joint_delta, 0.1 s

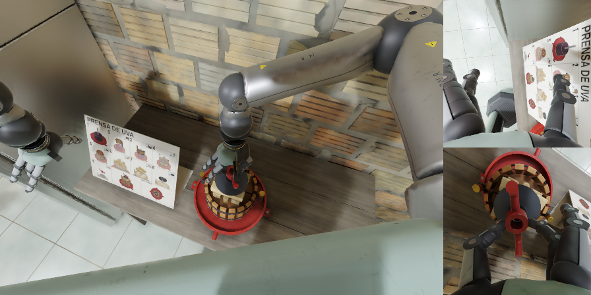R joints 94 24 -111 115 -71 -3 89, 415 -87 273, -4 0 -100, 0 100 0, 32, tips 0 -26 145, 23 78 145, 0 23 146, -23 87 141. L joints 111 63 -127 115 -75 -24 -79, 504 438 332, 26 33 -91, 77 -64 0, 126, tips 0 76 145, 23 -102 129, 0 -74 146, -23 -101 130. Torso joints 916. Base. Camera 126 -9 869, 53 -8 -84, -15 -99 0

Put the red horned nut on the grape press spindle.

R503499503502499502500485t500518495i500499500m500473490r500501499 L500501500501501499499500t500500500i500500500m500499500r500499499 B500500500
